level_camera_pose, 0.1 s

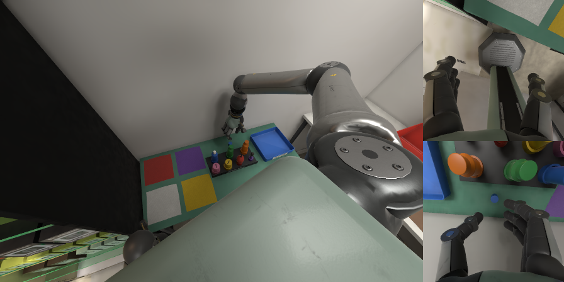R 118 685 537, 0 100 0, -88 0 -47, 37, tips 0 -29 145, 23 27 147, 0 26 147, -23 26 146. L -184 704 1, 0 100 0, 83 0 55, 126, tips 0 76 145, 23 -74 147, 0 -74 147, -23 -74 147. Base. Camera 806, 0 82 58, 100 0 0
R530671384500600500412500453037t500500500i500500500m500500500r500500500 L454676250500600500583500555126t500500500i500500500m500500500r500500500 B500500500

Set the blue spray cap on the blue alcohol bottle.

R529680384499600500412500453037r500501501
